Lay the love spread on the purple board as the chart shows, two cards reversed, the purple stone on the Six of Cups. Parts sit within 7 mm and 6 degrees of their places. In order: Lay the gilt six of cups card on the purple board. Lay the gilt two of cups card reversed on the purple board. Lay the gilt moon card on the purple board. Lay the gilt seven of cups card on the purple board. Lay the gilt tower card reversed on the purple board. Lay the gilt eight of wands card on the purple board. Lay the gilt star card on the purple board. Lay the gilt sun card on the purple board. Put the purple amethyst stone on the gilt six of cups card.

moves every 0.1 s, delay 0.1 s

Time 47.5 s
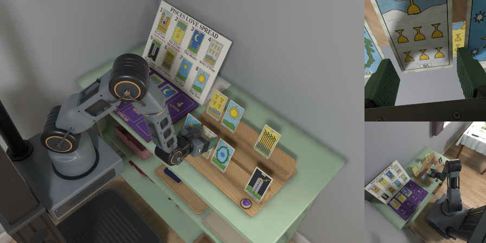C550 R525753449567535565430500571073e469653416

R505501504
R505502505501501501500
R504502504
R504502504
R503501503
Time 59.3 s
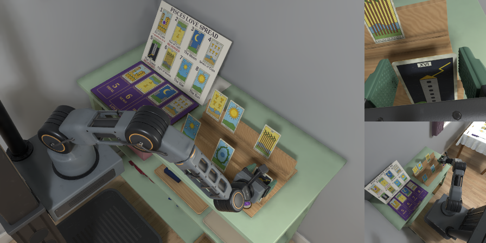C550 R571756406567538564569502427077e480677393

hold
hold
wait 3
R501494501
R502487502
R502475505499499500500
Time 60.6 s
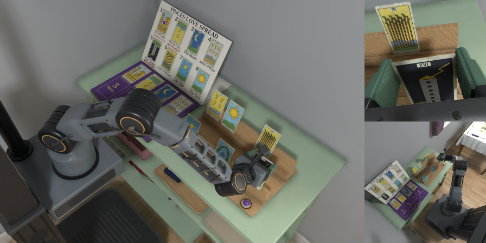C550 R566739415560544567575496434070e472660400

R460493535488484501500
R459496536488483501500
R458498536488483500500
R457499535489483500500
R456501534489483500500
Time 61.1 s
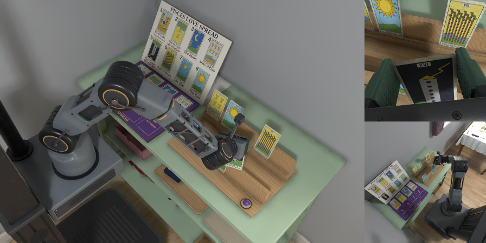C550 R547736431542557570589486458070e464650407

R457502534490482500500
R458503533490482500500
R458503532490482499500
R458504531491482499500
R458504529491482499500
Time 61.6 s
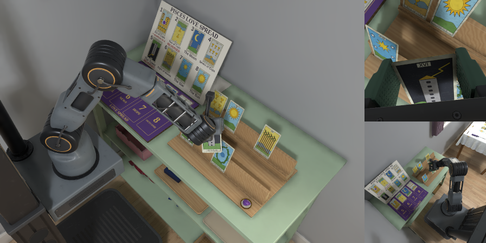C550 R523737450519571568598479494070e452640417

R459505528491482499500
R460505527492481498500
R461505527493481498500
R462505526493482498500
R462505525493482497500
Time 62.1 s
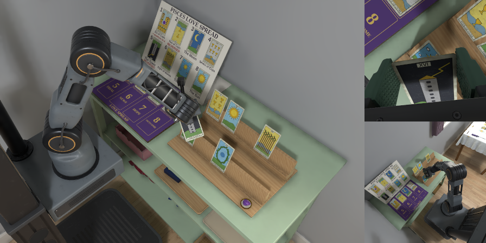C550 R501739464500580559593478529070e444636424

R462505525493481497500
R463506524494481497500
R464506523495481497500
R465507522495481497500
R466506522495481497500
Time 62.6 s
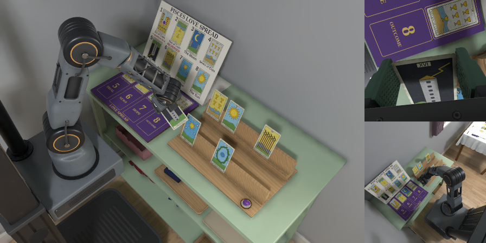C550 R482742477487587547576478562070e437634429

R467506522495482497500
R467507522495482497500
R468508521496481497500
R469508521496481496500
R469508521497481496500
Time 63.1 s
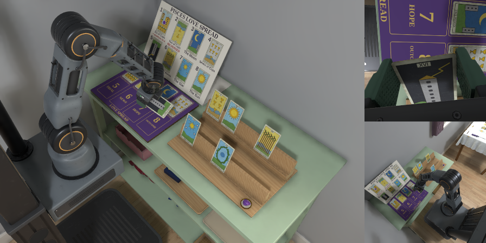C550 R465746488479592533549480585070e434635436

R469508521497481496500
R471509520497481496500
R471509520497481496500
R471510520497481497500
R472511520497481496500
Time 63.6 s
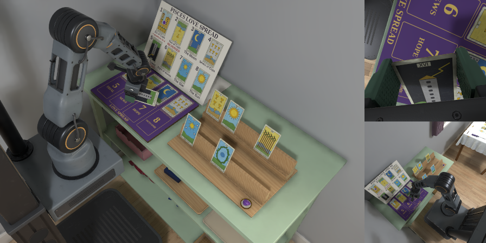C550 R449751499477595520514483598070e430637446

R473512520498481496500
R473513520498481496500
R474514520498481496500
R474515521498481495500
R475516521498481495500
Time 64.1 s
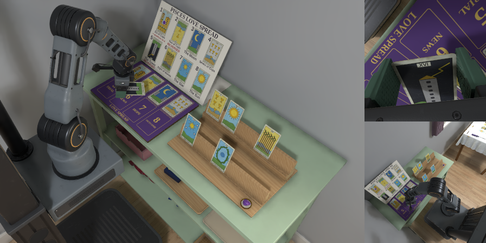C550 R434758510480598507478488597070e426642458

R475517520498481496500
R477519520498481496500
R478521519498481495500
R479522518499482495500
R481522516499484495500
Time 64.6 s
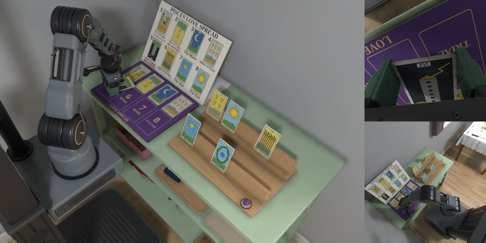C550 R422768520488599497445496584070e419652471

R486520513499487496500
R490517509499490497500
R495511505499494499500
R498507502
hold
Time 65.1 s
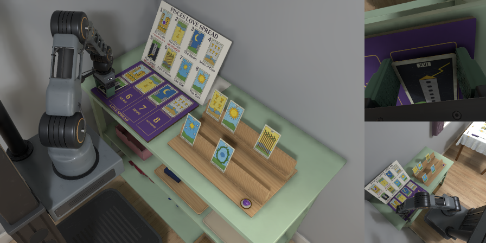C550 R416777526494600493430501572070e416659478

R500501500501500500500
hold
hold
R500500500500500500507
hold
hold
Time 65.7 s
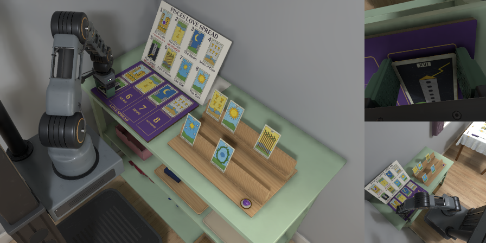C550 R416777526494600494430500572070e416659478

hold
hold
hold
R501499500
R503495499
R508489497501500499500
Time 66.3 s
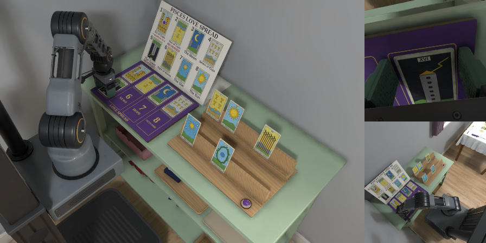C550 R416776526494600494430500572077e416658478

R520482493504500496500
R533477489506500494500
R543476486507501493500
R548480485507501492500
R551483483508500491500
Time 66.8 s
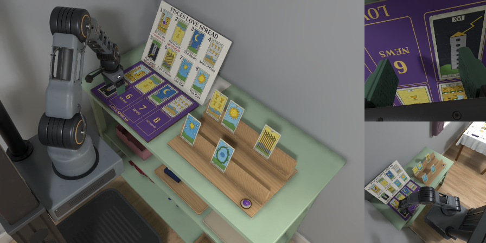C550 R431766521502600503431499572077e420650469

R552484482508500491500
R553485482508500491500
R553487482507501491500
R552487482507501491500
R552487481508501491500
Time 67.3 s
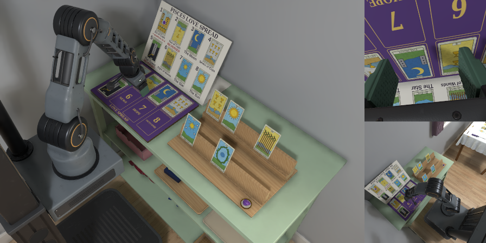C550 R461758511519597518431499573077e430642455

R553486481508500491500
R553486480508500491500
R553486480508501491500
R553486479508501490500
R553485479508501490500
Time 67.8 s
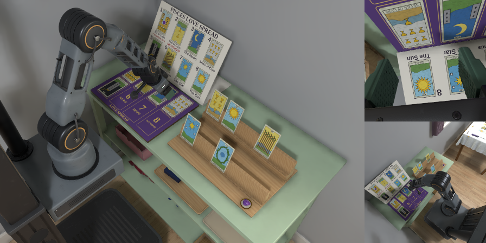C550 R488751501533589532432499573077e437639445

R553484479508501490500
R553484479508501490500
R553484478508501490500
R552484477508501490500
R553483476508500490500
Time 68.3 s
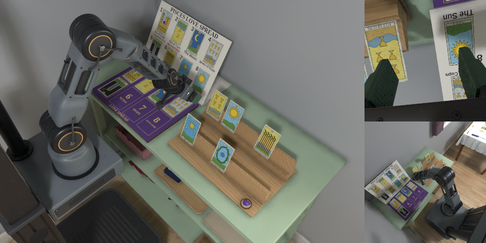C550 R515743490548576544432500574077e445640438

R552483476508500490500
R551484476508501490500
R550484476508501490500
R549484475508500490500
R549484474509500490500
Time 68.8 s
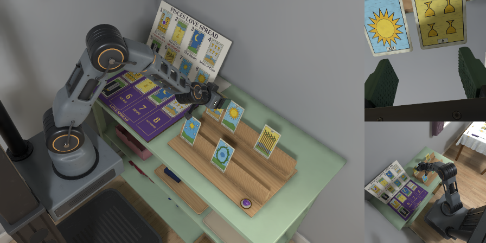C550 R541735477560559555432500574077e456644431

R548485474509500490500
R549485473508500490500
R548486472508500490500
R547488471509500490500
R546491470509500490500
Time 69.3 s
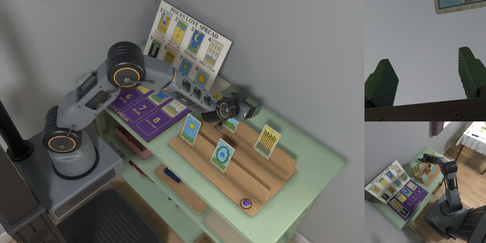C550 R567728463568538563432500573077e468653423

R541498468510500490500
R536505466510499490500
R524515470508499492500
R512523476506499494500
R501528485
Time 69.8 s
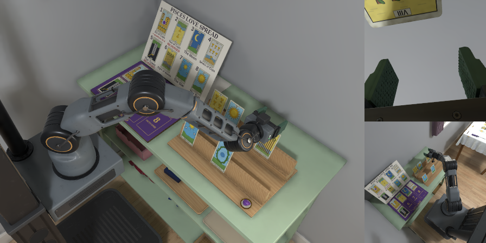C550 R582732447571518568431500572077e480669415

R496530490
R495525494
R496517497
R498508499
R499503500
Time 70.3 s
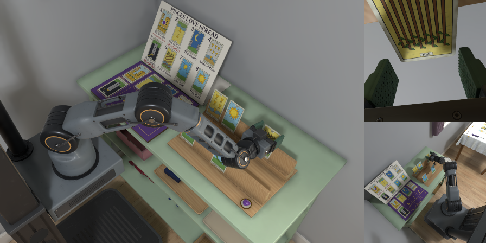C550 R580743444571517568431500572077e483675413

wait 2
R500501501499500501500
R500502501498500503500
R501504502496499505500
R502504503495499506500
R502505504496500505500
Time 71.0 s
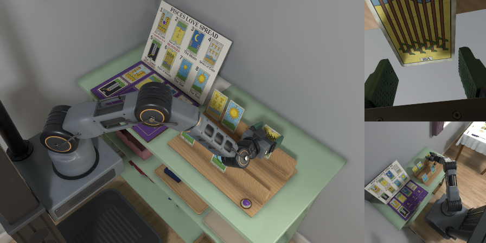C550 R580744444570522568430499572077e483675413

R502504504497500503500
R503504503498500502500
R504503503
R503502503
R502501503
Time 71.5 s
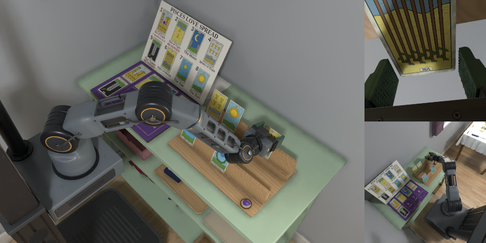C550 R582746447568529567430499572077e484676415

hold
hold
R500500500500500500492
hold
hold
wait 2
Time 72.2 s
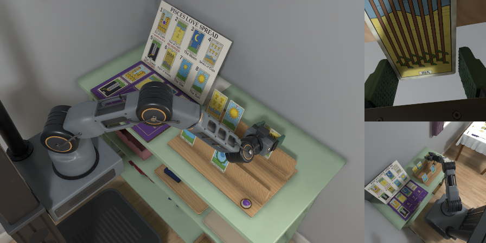C550 R582746447568529567430499572070e484676415

hold
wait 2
R502495501
R503488503
R505475507
R504466511500500501500
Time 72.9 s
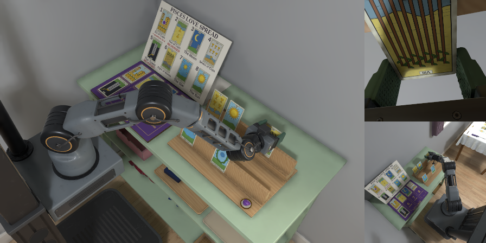C550 R584741448568529567430499572070e483674415

R495465518498501503500
R482471525496502505500
R469481531494502506500
R461492533494502507500
R456500534494502508500
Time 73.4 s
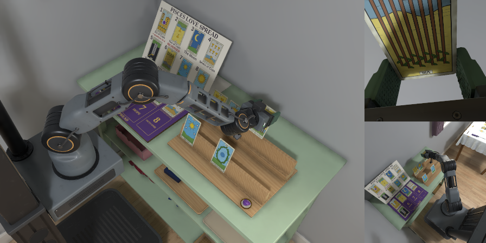C550 R573729462567540563432498574070e472657423

R454505534494501509500
R454509533494501509500
R454511533494501509500
R454512532494500509500
R454513532494499509500
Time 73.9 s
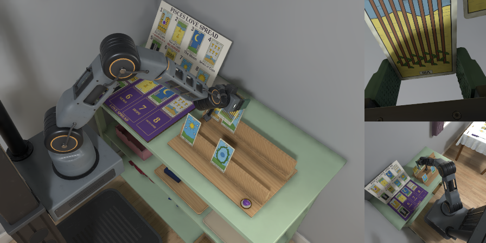C550 R549733479561556556435496576070e459646432

R453514532494499508500
R453514531494499508500
R452515529494500509500
R452516528493499509500
R451516527493499509500
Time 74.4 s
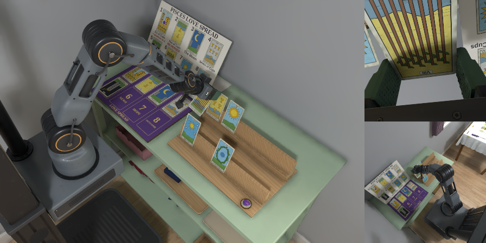C550 R524740494551571549435495575070e449642439

R450516526493499509500
R449517524493499509500
R448518522492498509500
R448519521492498508500
R447519520492498509500
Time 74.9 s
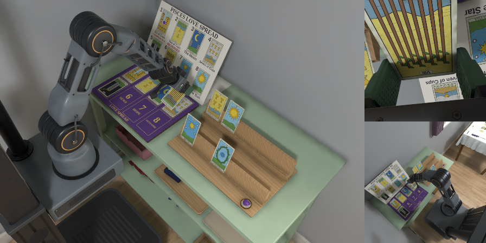C550 R497749507538584539434496575070e441641447

R447521519491498509500
R447521518491498509500
R448522518492498508500
R449523518492498508500
R451525518492499508500
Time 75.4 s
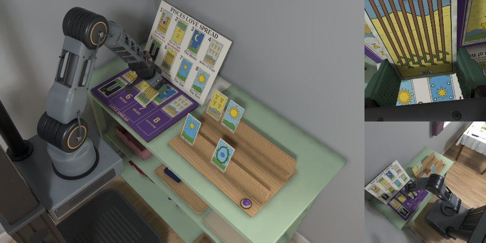C550 R470760516524594525432498573070e434645458

R454527517492499508500
R459528515492498507500
R467526512493498505500
R477521509496499504500
R484517506497500503500
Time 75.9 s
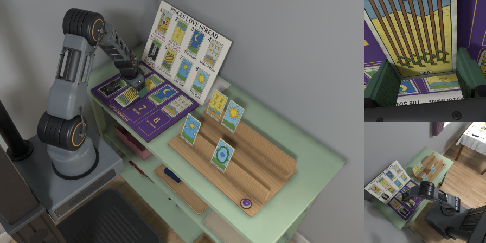C550 R450773523514598513431500572070e429653471

R492511503
R497507501
hold
hold
hold
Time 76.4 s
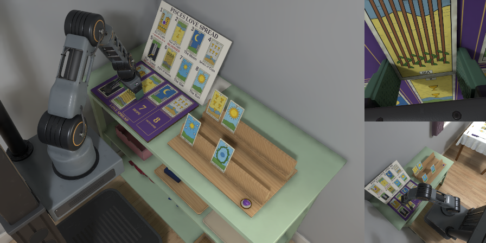C550 R448776524513598512431500572070e429656473

R500500500500500500507
hold
hold
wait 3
R501497499
R502491498501500500500
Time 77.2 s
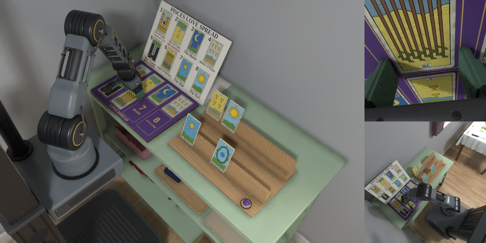C550 R448776524513598512431500572077e429655473

R508483493504499499500
R516475486507498498500
R525472477509498497500
R532474470510498496500
R535479466510499494500
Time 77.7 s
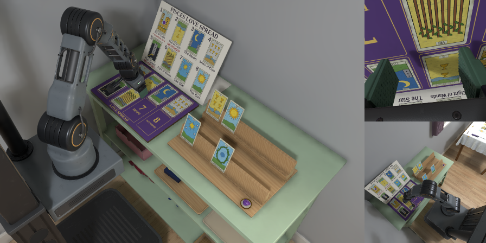C550 R456765516515596523429495570077e431645460

R537481464510500493500
R536482464510500493500
R536482463510500491500
R536482462510500489500
R537482460510501488500
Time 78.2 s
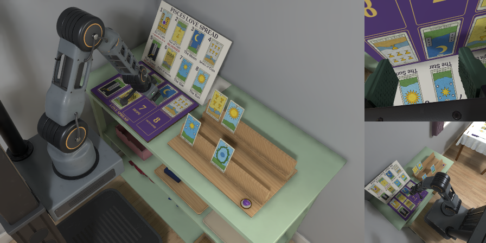C550 R475756498528587541427491568077e435637443

R538483461509502488500
R539485461509503487500
R540488462509503486500
R539492463509503486500
R536498465510502486500
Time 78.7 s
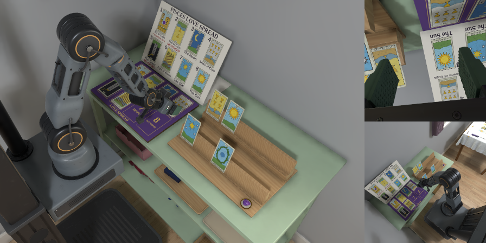C550 R494748477547570553428496569077e441636432

R531504468511502485500
R525509474511502485500
R520512482512502486500
R515512490511501488500
R510510496508501491500
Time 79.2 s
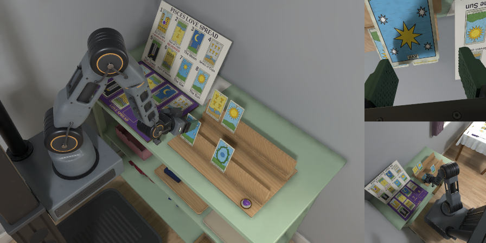C550 R508751464564543564430499571077e461647428

R505506499504501494500
R502503500
R501501500501500499500
hold
hold
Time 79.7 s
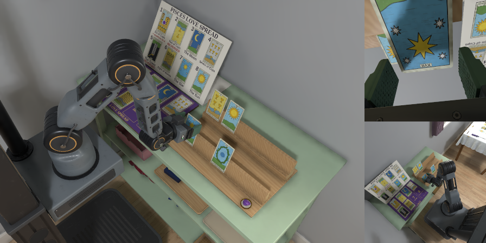C550 R510753463567535565430500572077e465651428

hold
R501500502500500501500
R503501503
R504501504500500501500
R505502504
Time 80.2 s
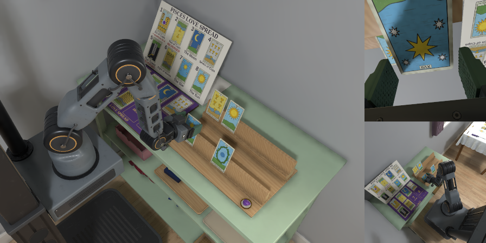C550 R511753464567535565430499572077e466652429

R504502504500500501500
R503502503
R503501502
R502501502
R501501502
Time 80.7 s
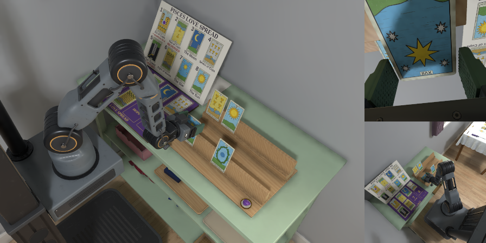C550 R513754466567536565430499572077e466652429

hold
hold
R500500499500500500492
hold
hold
hold
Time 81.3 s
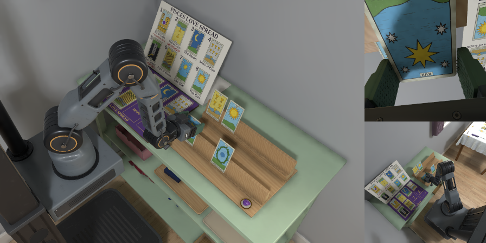C550 R513754466567536565430499572070e466652430

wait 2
R501495501
R502489502
R503477503499500501500
R503468504498500502500
R500470506496500504500
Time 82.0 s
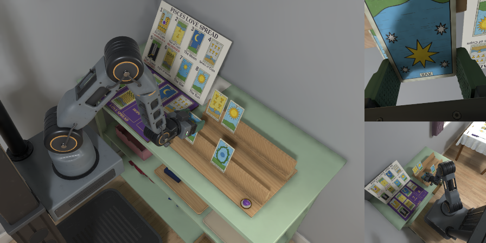C550 R514748467566537565430499572070e458645429

R495482508493500507500
R487498514490500511500
R479510519488500513500
R473517524488499514500
R470519526488499514500
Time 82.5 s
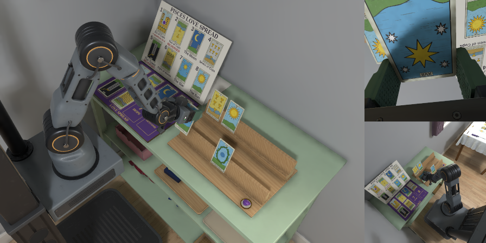C550 R508744474558558558430498572070e446638432

R468519527487499514500
R468518527487499514500
R467519527488499514500
R466519527488499514500
R464519527487499514500
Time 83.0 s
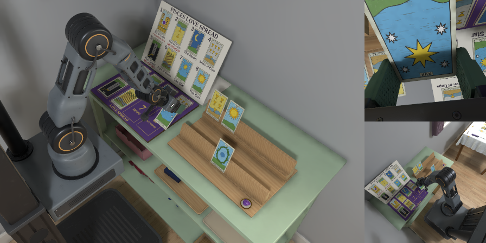C550 R491755488539582542430497571070e440639442

R463520527487499514500
R462521527487499513500
R462523526486500513500
R464525524486500512500
R469526520488500511500
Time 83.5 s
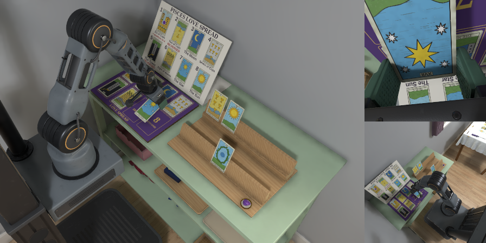C550 R472766502517597520430498571070e438646457

R479524514490500508500
R488520508493500506500
R495514503
R498508501499500502500
hold
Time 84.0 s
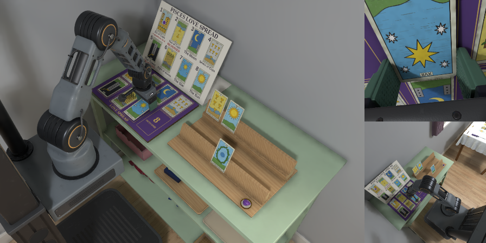C550 R464776507507600506430500572070e439653466

hold
hold
R501500499500500500504
hold
R501497500501500499500
R502492500
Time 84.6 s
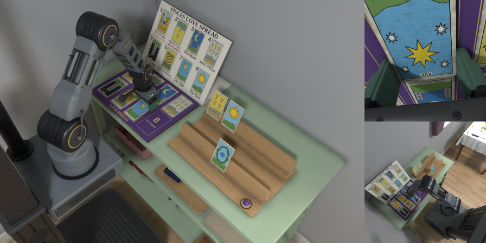C550 R464777507506600506430500572070e440653466

R509484497504500496500
R520477494508500493500
R532474491512500490500
R543476487513500488500
R549478485513500487500
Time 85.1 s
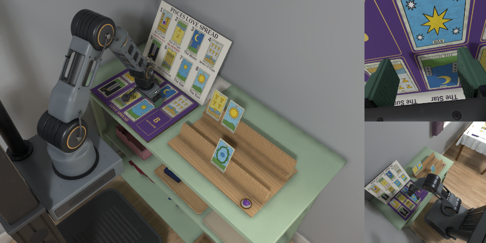C550 R474766504517596520430498572074e440645455

R551479484513500487500
R552480482513501486500
R553479481513501486500
R554478480513501485500
R554478480513501485500
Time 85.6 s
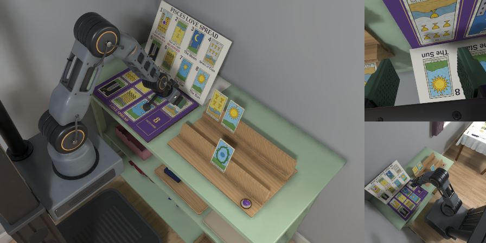C550 R500756495539582541430498571074e447643444

R553479480513501485500
R552478480513501485500
R550479479513501485500
R549479479513501485500
R546482479513501485500
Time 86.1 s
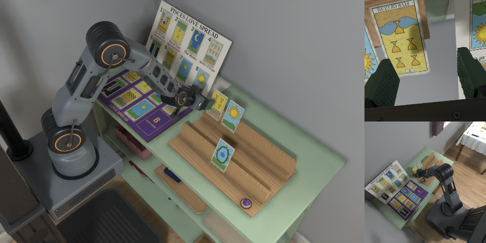C550 R527744485559557558431499572074e456646435

R545485479513501485500
R540491480513500485500
R534498483513500486500
R525504488511500488500
R516507493508500491500
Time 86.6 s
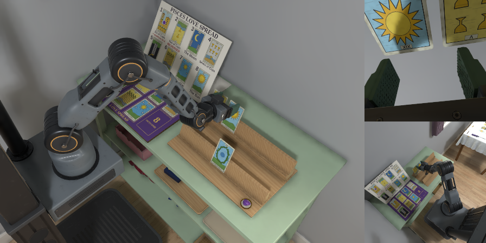C550 R548739475570525567431499572074e470656430

R508505498505499494500
R503502499
hold
hold
hold
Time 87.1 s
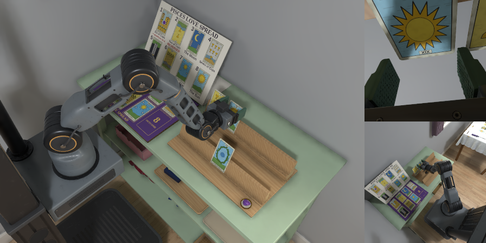C550 R551741474571516569430500572074e473660430

R500502501499500501500
R500504502498500503500
R501507502496500505500
R502508502495500506500
R502507502495500506500
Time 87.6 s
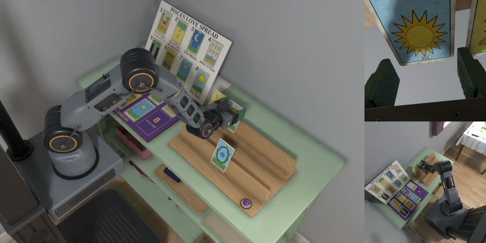C550 R552744475569524568430499572074e473660430

R502506503496500505500
R503505504
R504504504
R504503503
R502501502
